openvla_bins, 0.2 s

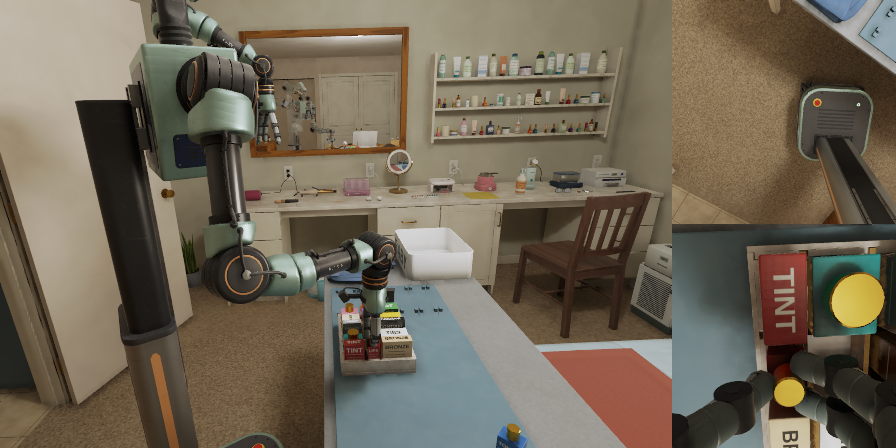R 90 277 878, 1 94 33, -4 -33 94, 8, tips 0 -13 145, 12 12 147, -12 13 146. L -234 -301 1275, 3 95 30, 53 24 -81, 126, tips 0 75 145, 12 -74 147, -12 -74 147. Base. Camera 633, -3 -95 -30

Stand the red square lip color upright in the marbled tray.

128 131 130 128 128 128 11 128 124 130 128 133 129 128 133 129 128 128 128 128 128 128 255 128 128 128 128 128 128 128 128 128 128 128 128
